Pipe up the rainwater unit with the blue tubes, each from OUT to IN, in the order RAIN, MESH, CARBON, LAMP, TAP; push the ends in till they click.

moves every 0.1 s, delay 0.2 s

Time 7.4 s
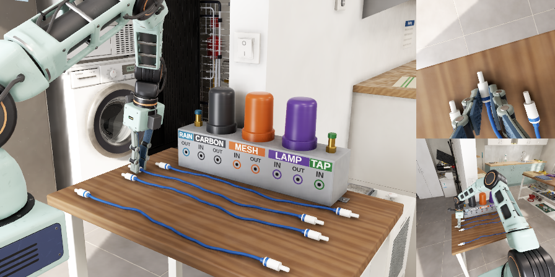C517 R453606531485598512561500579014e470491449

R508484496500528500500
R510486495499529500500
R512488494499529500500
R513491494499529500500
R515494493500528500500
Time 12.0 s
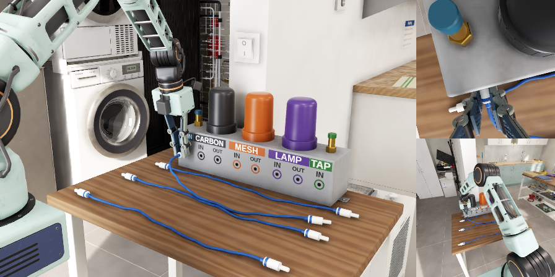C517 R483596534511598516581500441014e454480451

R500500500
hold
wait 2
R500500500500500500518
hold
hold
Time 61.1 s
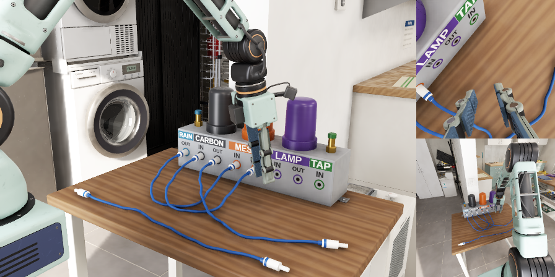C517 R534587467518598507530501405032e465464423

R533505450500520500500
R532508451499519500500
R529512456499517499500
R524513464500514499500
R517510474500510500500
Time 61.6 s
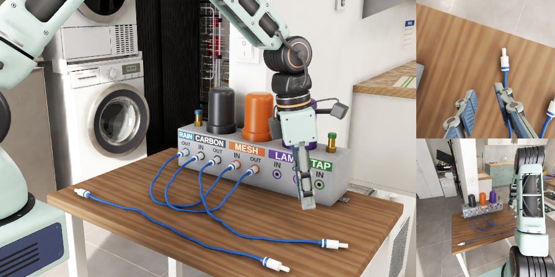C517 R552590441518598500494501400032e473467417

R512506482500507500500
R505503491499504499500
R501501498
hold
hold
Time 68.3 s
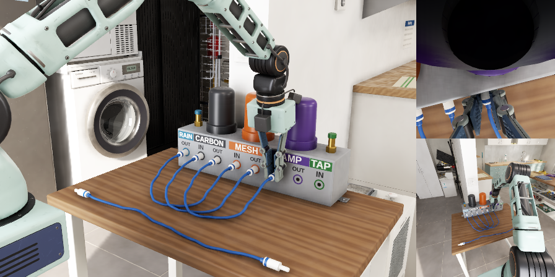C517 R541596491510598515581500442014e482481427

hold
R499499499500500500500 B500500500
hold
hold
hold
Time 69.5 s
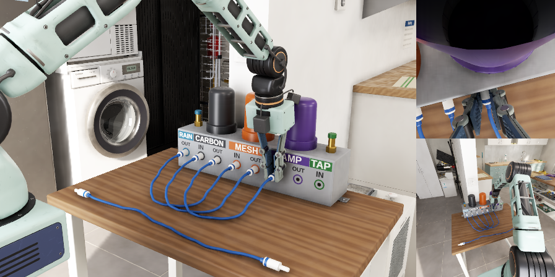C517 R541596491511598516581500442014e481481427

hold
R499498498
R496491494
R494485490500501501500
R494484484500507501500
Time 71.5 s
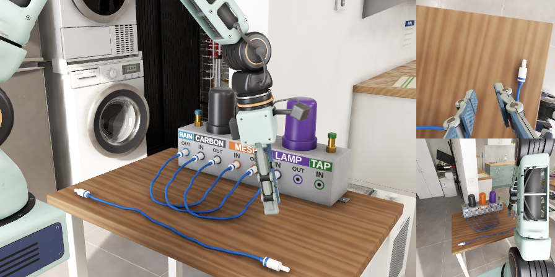C517 R532587432519598496475501403032e460457414

R496512473499517500500
R497508482500511500500
R499504491500506500500
hold
hold
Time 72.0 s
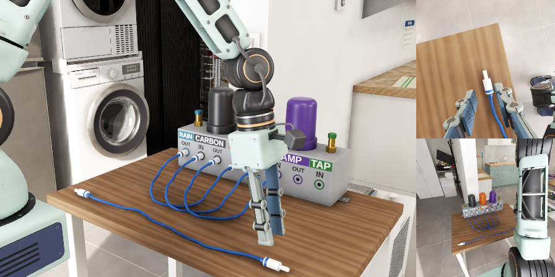C517 R529593415516598490442501418032e461458414

hold
R499507501
R499514502
R499518502499499500500
R499518502
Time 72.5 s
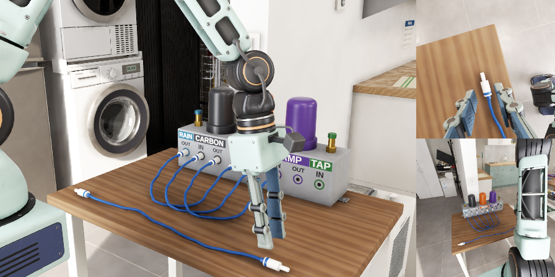C517 R529594414515598489441500419032e462459415

R499517501
R500514500
R500512500
R500510501
R500506500
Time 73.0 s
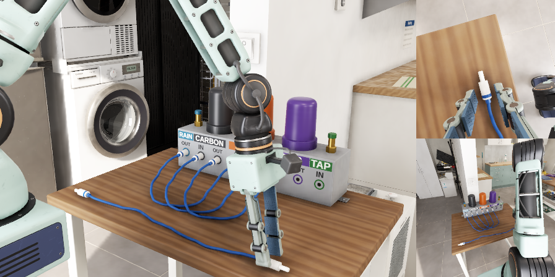C517 R529603415515598488442499419032e467463419

R500502500
R500502500500500500490
R500502500500500500490
R500502500500500500490
R500502500500500500472
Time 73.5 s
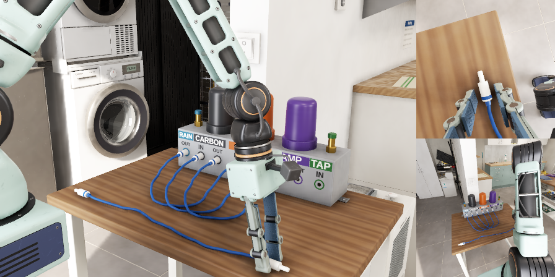C517 R529606415515598488442500419031e469465419

hold
hold
hold
hold
hold
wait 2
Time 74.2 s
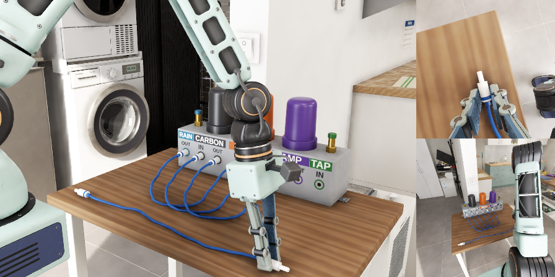C517 R529606415515598488441500419015e469465419

hold
hold
hold
R500494503500496500500
R502486507500491500500
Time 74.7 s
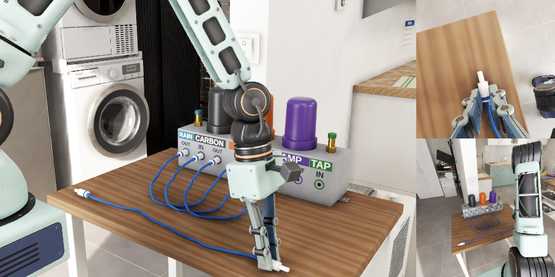C517 R529606415515598488441500419014e469465419

R505478516500484500500
R508475526500477500500
R510476533500473500500
R512479536500472500500
R514486538500472500500
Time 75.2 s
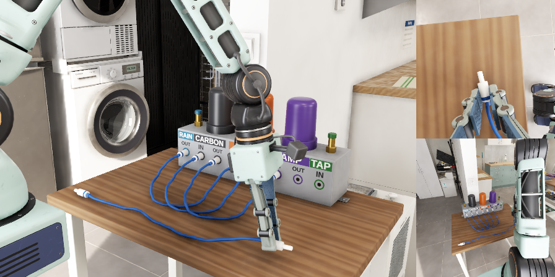C517 R530598422518598492462500408014e465461416

R516494541500472500500
R517498542501471500500
R517498542501471500500
R517498541501472500500
R517498542501472499500e521515498
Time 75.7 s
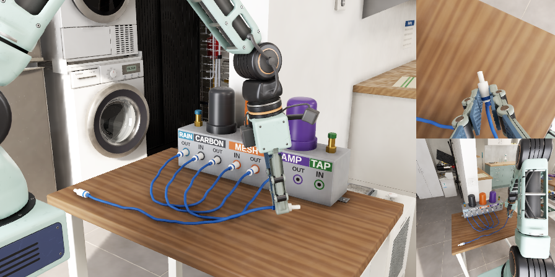C517 R538591443519598502514499401014e468462414

R516499541501472499500
R515500540501471500500
R508508537501473500500
R502514531500476499500
R500513523500483499500
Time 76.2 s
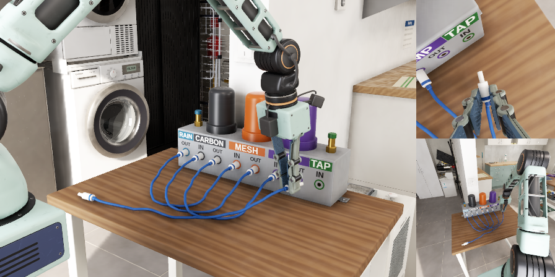C517 R546591465515598512563500422014e479471415

R502507516501491500500
R503503508501497500500
hold
hold
hold
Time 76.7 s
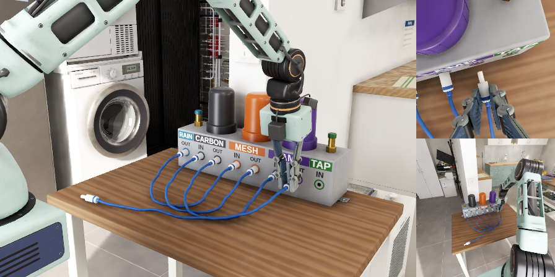C517 R548596476511598516581500441014e485478417

R502499503
R504499507
R505500508
R506500508
R507500509
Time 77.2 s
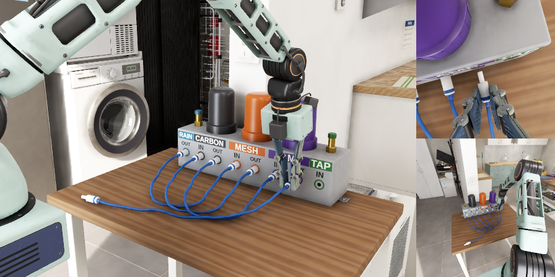C517 R549595478511598516581500441014e485479418

R507500510
R506500508
hold
R504500505
hold
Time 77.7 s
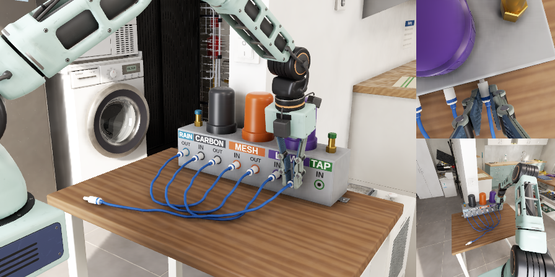C517 R551595481511598515581500441014e487483421

R504500505
R506499509
R510498514502500498500
R514497519504500497500
R517497523506500495500
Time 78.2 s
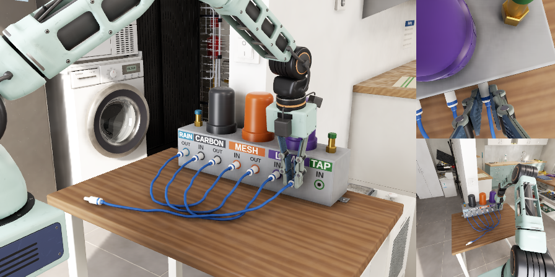C517 R551595481510599514581500441014e487484421

R517496523
R514496519
R509497512504500496500
R503498505503500497500
R499498500502500498500
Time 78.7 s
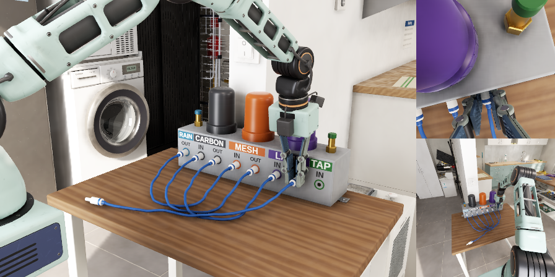C517 R553596483510598514581500441014e488486423

R496499496
R496499495501500499500
hold
hold
R499499499500500500500 B500500500
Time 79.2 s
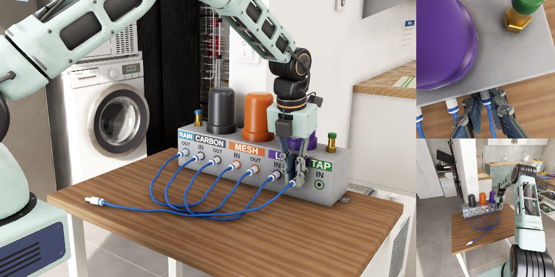C517 R553596483512598516581500441014e487483422

hold
hold
hold
R500500500
hold
hold
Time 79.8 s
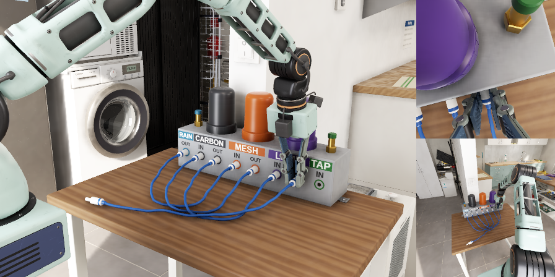C517 R553596483512598516581500441014e487484422

hold
R500500500500500500518
hold
hold
hold
R499498498
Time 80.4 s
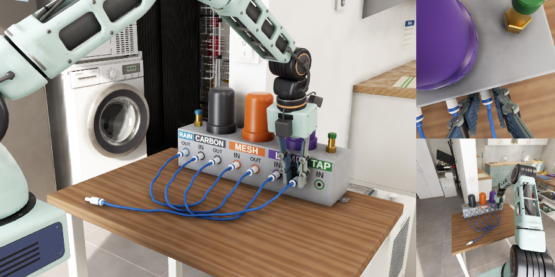C517 R553596483512598516581500441030e487484422

R495491495
R489484492500498501500
R478483493500491501500
R467487496499484500500
R454489498499478500500
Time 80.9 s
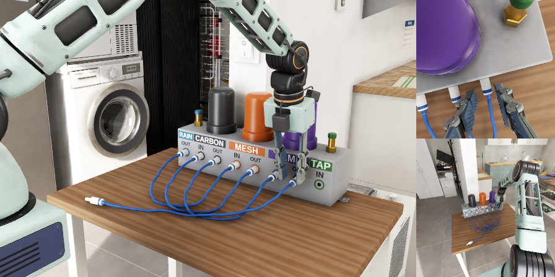C517 R549591481511598516582500443032e485480420

R445491499500474500500
R440495499500472501500
R439498500500472501500
R439499499500472501500
R439499499500473501500
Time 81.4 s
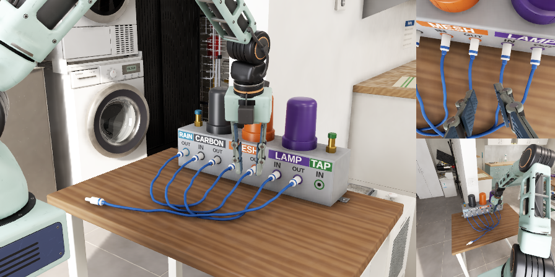C517 R522587479504598519599499485032e476467412

R440500499500473501500
R439501499499472501500
R440500499499473500500
R439500499500472501500
R439500499500472501500
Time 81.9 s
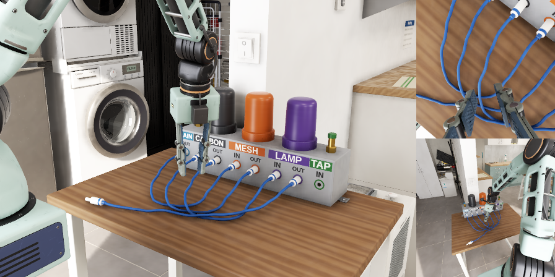C517 R489587478494598518593499536032e468459407

R440501499500473501500
R440505499500473501500
R443510499500473501500
R448512499500476501500
R456512499500480501500
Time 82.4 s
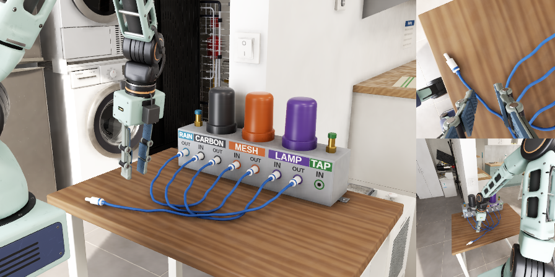C517 R456588477486598513563499577032e462456408

R467510499500485501500
R479506499500490500500
R490503499500495500500
R497501500
hold
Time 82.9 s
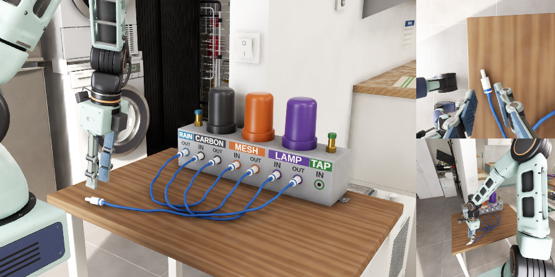C517 R438593476483598508538499593032e461458415

hold
R501506500
R501513501
R501518501
R501518501499500500500
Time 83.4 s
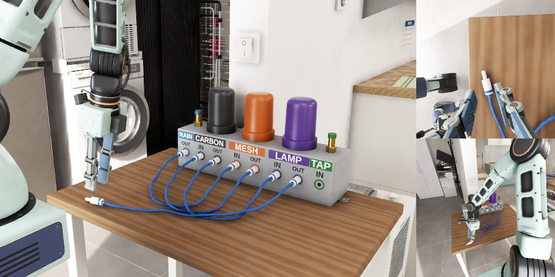C517 R438595476482598508538500593032e461458416

R501517500
R501514500
R500512500
R500510500
R500506500
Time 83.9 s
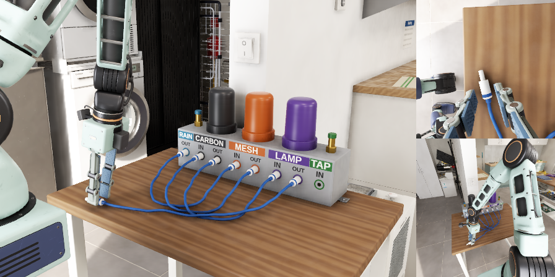C517 R439604477482598507538501593032e464463423

hold
hold
R500501500500501500490
R500501500500501500490
R501501500500500500490
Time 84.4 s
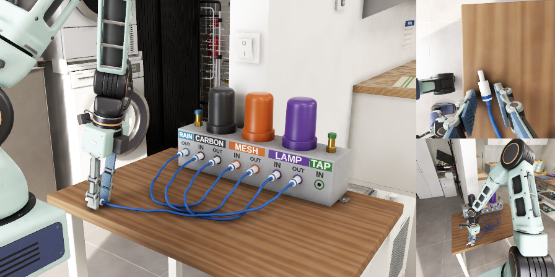C517 R439606477482598507538500593032e464464425

R501501500500500500476
hold
hold
hold
hold
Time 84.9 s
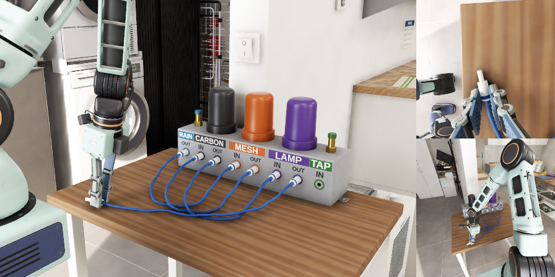C517 R439606477482598507539500592015e464464425

hold
hold
R502493500500502500500
R507486499500505500500
R521483497500511501500
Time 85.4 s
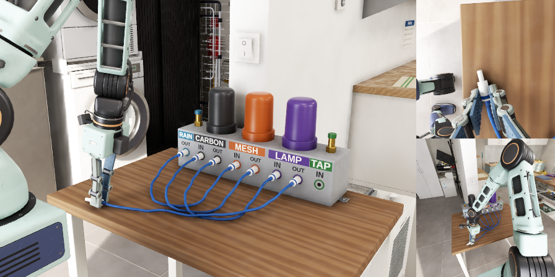C517 R439606477482598507539500592014e464464425

R535483496500517501500
R546482495500521500500
R552481494500523500500
R555483493500524500500
R557486493500524500500
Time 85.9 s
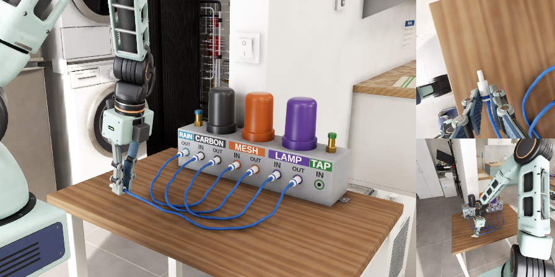C517 R455597475485598512563500578014e465460414

R557492494499524499500
R558497495499524499500e511505492
R559499495500524499500e513507493
R559499494500524499500e512507496
R557499494500524500500e511507500
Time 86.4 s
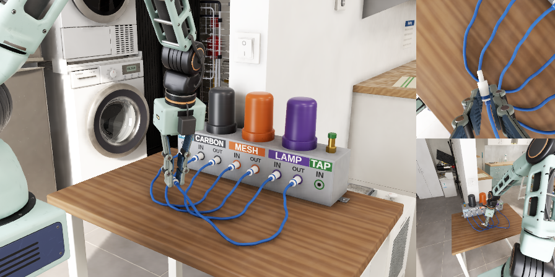C517 R486591472491598517591501542014e469459404

R558499494500524500500e511509502
R559499494500524499500e512510503
R558499494500524499500
R559499494500525499500
R558499495500524499500
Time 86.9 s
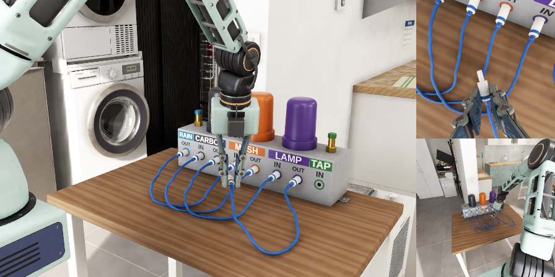C517 R518591469499598519600501498014e476464404

R558498495500524499500
R556500494500524499500
R548508496500522499500
R538516499500518499500
R526514504500512499500
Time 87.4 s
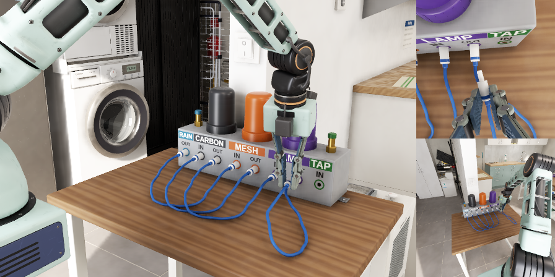C517 R549590466507598517589501454014e484473408

R516508506500506499500
R506502505
hold
R500499500500500499500
hold
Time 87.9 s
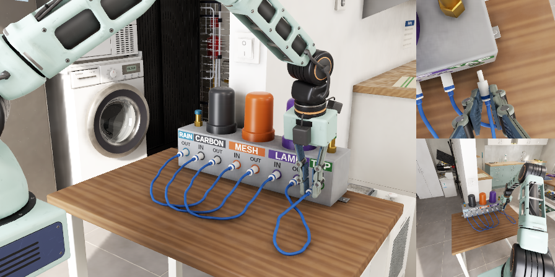C517 R559596468511598516581501441014e490482414

hold
R502501503
R504501506499500500500
R505501508
R506500508
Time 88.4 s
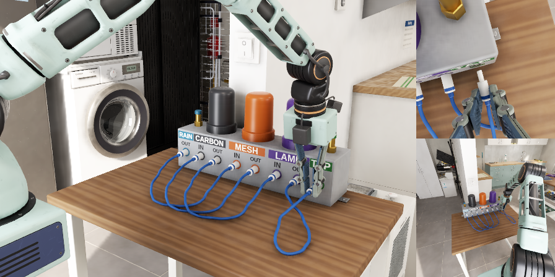C517 R559595469511598516581500441014e490482414

R507501509
R508501511
R509501512
hold
hold
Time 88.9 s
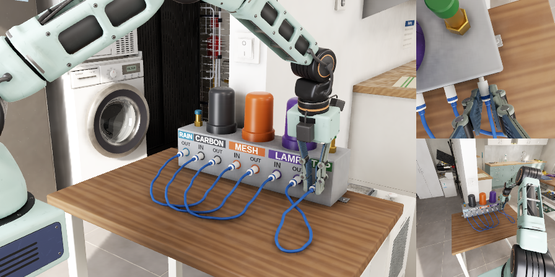C517 R562595473511598515581500441014e491486417

R503501504
R506500508502500499500
R510499513
R514498518503500497500
R515498521504500496500
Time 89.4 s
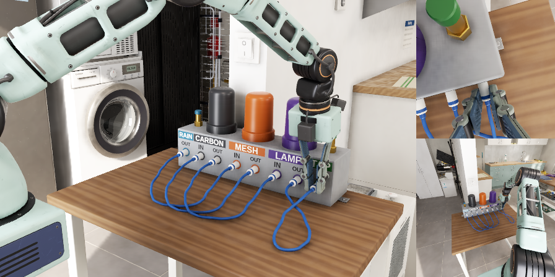C517 R562595473510598515581501441014e491487418

R516497521505500495500
R515497519
R509498512504500496500
R504499505503500497500
R500500500502500497500
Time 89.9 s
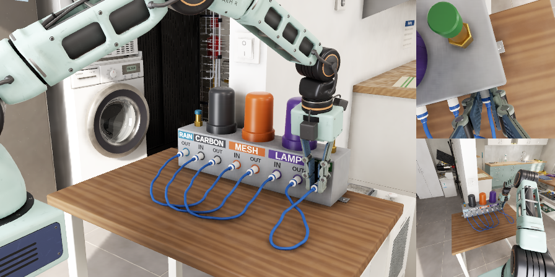C517 R563595475509599514581501441014e493490419

R497500496501500498500
R497500496
hold
hold
R500499499500500500500 B500500500
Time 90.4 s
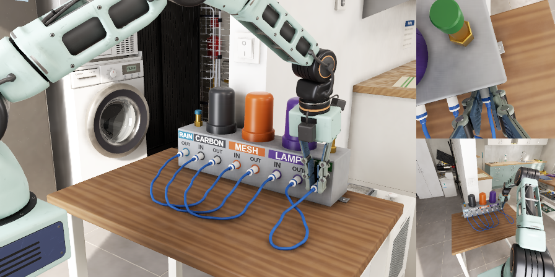C517 R563596475512598516581499441014e491487418

hold
hold
hold
R500500500
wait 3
R500500500500500500526
hold
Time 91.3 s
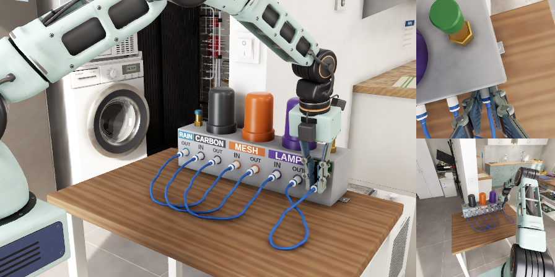C517 R563596475512598516581500441014e491487418

hold
hold
hold
hold
R499498499
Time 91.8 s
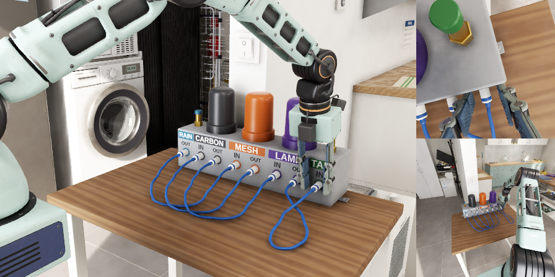C517 R563596475512598516581500441040e491487418

R496490495500500501500
R493480490
R488470483
R484465479
R483463476
R483467477
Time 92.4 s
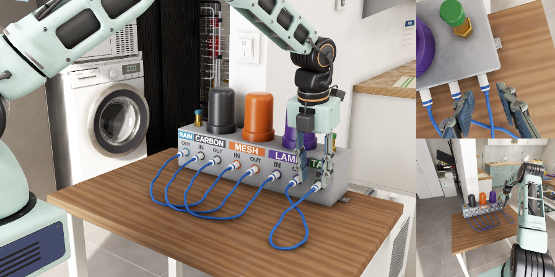C517 R560588470511598516581500441040e488480415

R486475481
R491483488
R496492494
hold
hold
